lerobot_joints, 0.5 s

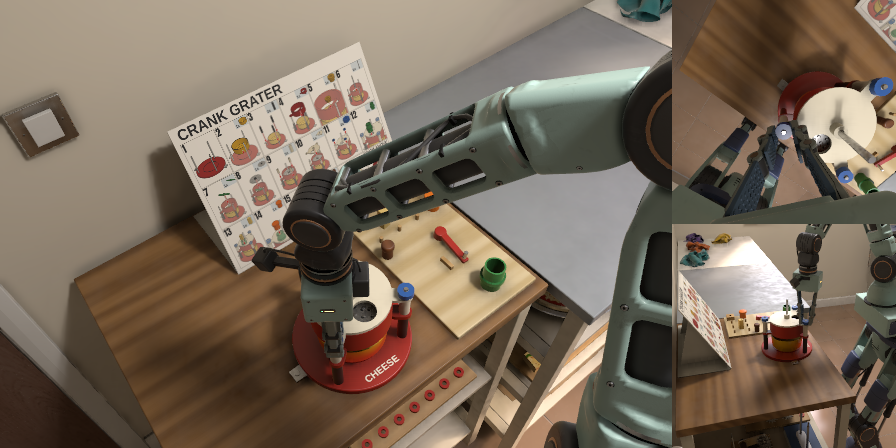R joints 51 22 71 125 -28 51 -17, 388 66 161, 0 0 -100, 81 -59 0, 24. Torso joints 396. Base. Camera 48 268 889, 54 -35 -77, -59 -81 -5
{"j1.pos": 51.1, "j2.pos": 22.0, "j3.pos": 71.0, "j4.pos": 125.4, "j5.pos": -27.7, "j6.pos": 50.5, "j7.pos": -16.7, "grip.pos": 17, "t1.pos": 395.9, "forward.pos": 0.0, "left.pos": 0.0, "turn_left.pos": 0.0}

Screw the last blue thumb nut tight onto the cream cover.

{"j1.pos": 40.9, "j2.pos": 15.3, "j3.pos": 56.9, "j4.pos": 125.2, "j5.pos": -17.2, "j6.pos": 47.4, "j7.pos": 29.9, "grip.pos": 13, "t1.pos": 395.5, "forward.pos": 0.0, "left.pos": -0.1, "turn_left.pos": 0.0}
